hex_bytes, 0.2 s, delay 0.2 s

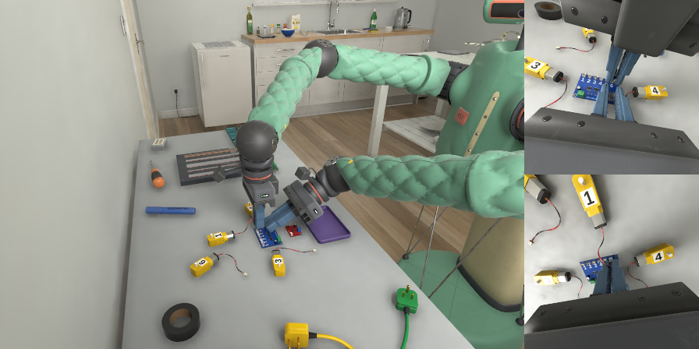R -18 476 643, 0 100 0, -28 0 96, 5. L 10 489 651, -82 51 -24, -29 0 96, 13. Camera 507, -1 48 88, 100 2 0

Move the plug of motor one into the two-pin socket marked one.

7FE7A57F97FC7F8800F5B800800800800800800FFC
